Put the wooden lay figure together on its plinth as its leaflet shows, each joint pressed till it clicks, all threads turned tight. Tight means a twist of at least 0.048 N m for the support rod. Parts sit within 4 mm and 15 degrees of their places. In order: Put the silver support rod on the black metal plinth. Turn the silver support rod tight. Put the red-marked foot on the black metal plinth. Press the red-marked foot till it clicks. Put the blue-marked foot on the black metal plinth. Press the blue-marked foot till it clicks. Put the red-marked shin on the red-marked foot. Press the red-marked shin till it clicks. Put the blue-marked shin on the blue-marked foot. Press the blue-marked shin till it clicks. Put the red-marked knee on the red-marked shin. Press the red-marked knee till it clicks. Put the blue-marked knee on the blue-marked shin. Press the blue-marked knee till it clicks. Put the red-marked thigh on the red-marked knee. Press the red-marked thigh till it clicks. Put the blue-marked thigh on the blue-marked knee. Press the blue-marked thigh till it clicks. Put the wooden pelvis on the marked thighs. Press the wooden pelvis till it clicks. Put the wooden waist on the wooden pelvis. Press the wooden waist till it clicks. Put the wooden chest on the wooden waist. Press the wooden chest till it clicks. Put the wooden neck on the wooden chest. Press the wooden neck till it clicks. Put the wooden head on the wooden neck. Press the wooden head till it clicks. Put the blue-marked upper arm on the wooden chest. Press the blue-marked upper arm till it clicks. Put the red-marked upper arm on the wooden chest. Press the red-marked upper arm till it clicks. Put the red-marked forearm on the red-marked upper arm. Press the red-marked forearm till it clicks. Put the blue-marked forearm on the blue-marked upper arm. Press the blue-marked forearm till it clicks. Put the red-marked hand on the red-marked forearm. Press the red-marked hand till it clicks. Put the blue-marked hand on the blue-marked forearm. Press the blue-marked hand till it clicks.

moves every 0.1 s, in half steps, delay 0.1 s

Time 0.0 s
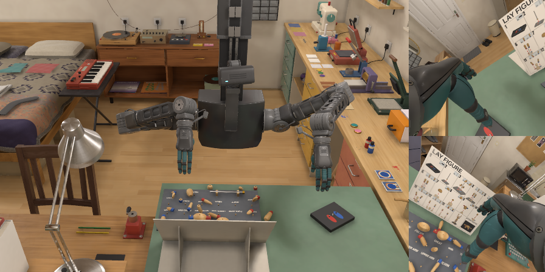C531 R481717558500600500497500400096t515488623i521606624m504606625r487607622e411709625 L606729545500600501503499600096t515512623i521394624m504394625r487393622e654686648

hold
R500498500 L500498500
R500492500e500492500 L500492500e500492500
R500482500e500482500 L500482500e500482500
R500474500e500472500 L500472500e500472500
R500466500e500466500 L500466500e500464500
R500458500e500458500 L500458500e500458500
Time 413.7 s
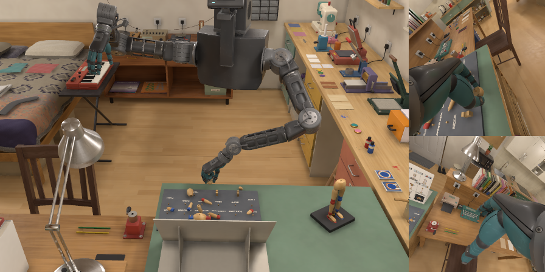C531 R394643624500600500472500404096t515488623i521606624m504606625r487607622e389648719 L504782614499600501598501521011t515471624i515433625m506455564r490458557e614704618

hold
hold
L499500502
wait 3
L508484498500506500500
L518466492500512500500
L540444481500518500500
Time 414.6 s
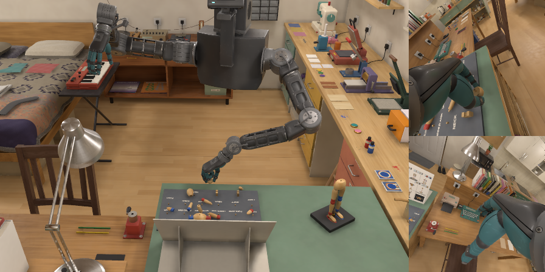C531 R394643624500600500472500404096t515488623i521606624m504606625r487607622e389648719 L505779613499600501599501517011t515471624i515433625m506455564r490458557e615701617

L562434474500522500500
L582430467500526500500
L591436463502530501500
L596444461502530501500
L600450458502530501500
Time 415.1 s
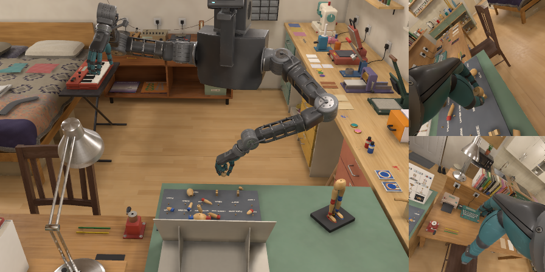C531 R394643624500600500472500404096t515488623i521606624m504606625r487607622e389648719 L524763605498600501600502495011t515471624i515433625m506455564r490458557e632682616

L602454459500530500500
L602454458500530500500e556462535
L604458459502528501500e549468536
L606460455503528499500e540470531
L605464457503530499500
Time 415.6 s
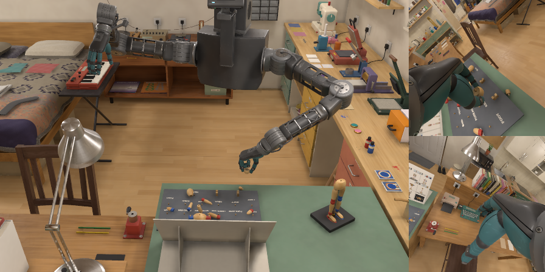C531 R394643624500600500472500404096t515488623i521606624m504606625r487607622e389648719 L550752594497600501595503470011t515471624i515433625m506455564r490458557e646673625

L605464457500530500500
L605466457500526500500
L606468455501522498500
L606470455501514498500
L608470456501508498500t499493498
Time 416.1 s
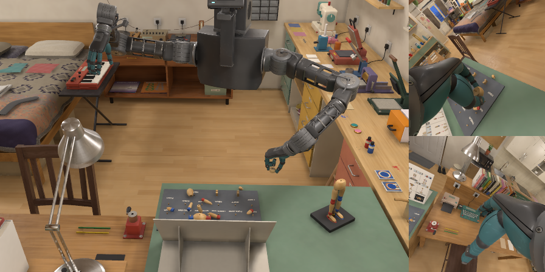C531 R394642624500600500472500404096t515488623i521606624m504606625r487607622e389649719 L577744583497600502587504451011t515471624i515433625m506455564r490458557e652669631

L608472456
L606474455
L608474456e509482509
L607476458
L608476456
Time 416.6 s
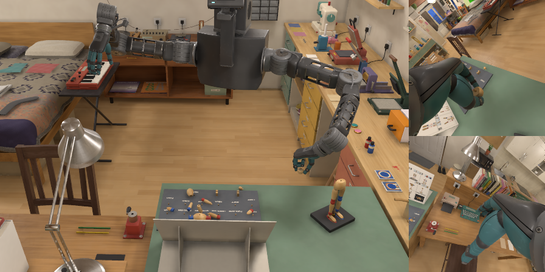C531 R394643624500600500472500404096t515488623i521606624m504606625r487607622e389648719 L604737572497600502587503450011t514471624i515433625m506455564r490458557e655665634

L607482458
L604484459
L597488459
L586494462
L573500469
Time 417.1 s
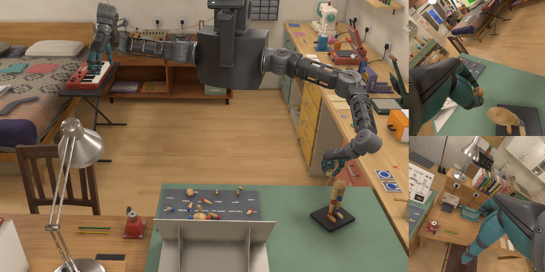C531 R394643624500600500472500404096t515488623i521606624m504606625r487607622e389649719 L629733561497600502587504450011t514471624i515433625m506455564r490458557e652666630

L552506480
L532508488t502493499
L515506494
hold
hold
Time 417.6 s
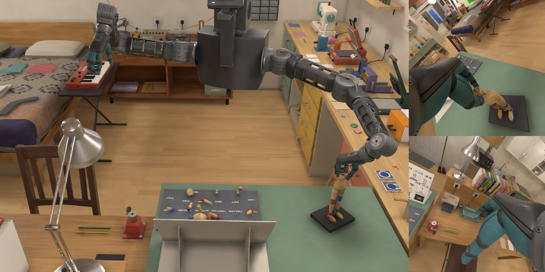C531 R394643624500600500472500404096t515488623i521606624m504606625r487607622e389649719 L637734558498600502587503450011t515471624i515434625m506455564r490458557e649668626

hold
L499502502
L500504504
L501506507
L501508510
L501508507
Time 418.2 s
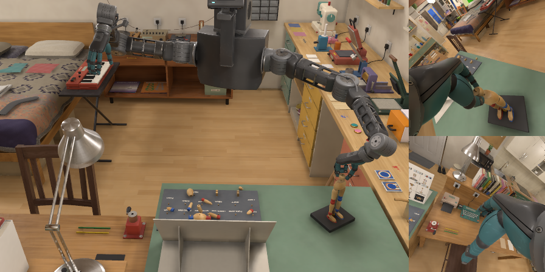C531 R394643624500600500472500404096t515488623i521606624m504606625r487607622e389649719 L637735559498600502587503450011t515471625i515434625m506455564r490458557e650668628

L499508502
L500510500
L500512500
L500512500
L498510499
